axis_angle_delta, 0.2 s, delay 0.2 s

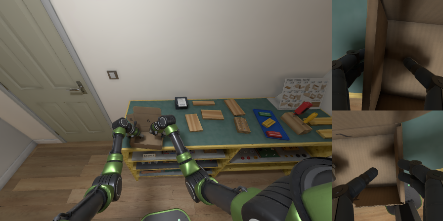R 609 -33 90, 20 -6 -98, -25 -97 1, 33, tips 0 -25 145, 12 25 147, -12 24 144. L 658 145 25, 27 6 -96, -22 -97 -12, 54, tips 0 36 146, 12 -35 146, -12 -36 147. Base. Camera 107 -14 841, 70 -10 -71, -15 -99 0

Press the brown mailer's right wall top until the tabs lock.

right position: -2.3 2.3 1.2; rotation: 0.18 -0.87 -0.46 5.9; gripper: 5.8; thumb: 0.0 -1.1 0.0; index: 0.0 1.0 0.0; middle: 0.0 1.9 0.5
left position: -0.3 0.3 -1.0; rotation: 0.93 0.36 0.00 2.3; gripper: 5.5; thumb: 0.0 0.1 0.1; index: 0.0 0.0 0.0; middle: 0.0 0.0 0.0
base: 0.0 0.0 0.1
